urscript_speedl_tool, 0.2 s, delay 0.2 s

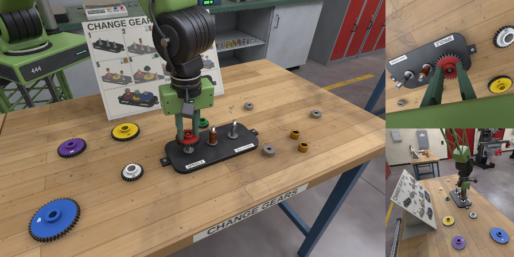R -17 364 440, 0 100 0, -95 0 -30, 27. Base. Camera 1279, -1 61 79, 100 2 0

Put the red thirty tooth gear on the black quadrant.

speedl(in_tool([0.001, 0.000, 0.056, 0.00, 0.00, 0.00]), a=5)
rq_move(255)
set_base([0.000, 0.000, 0.00])
